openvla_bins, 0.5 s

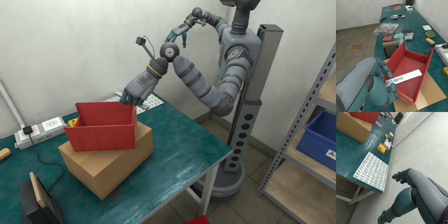R 54 -407 1214, -18 76 62, -86 19 -48, 96, tips 15 -12 123, 21 105 124, 4 106 125, -13 107 122, -28 104 102. L -134 -39 701, -34 53 77, 58 -52 62, 6, tips 17 -32 107, 19 -60 109, 6 -45 63, -10 -43 56, -22 -41 51. Camera 714, 1 -80 -60

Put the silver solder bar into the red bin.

128 128 128 128 128 128 255 128 128 128 128 128 128 128 128 128 128 128 128 128 128 128 65 144 136 123 137 82 0 128 128 128 128 128 128 128 128 128 128 128 128 128 128 128
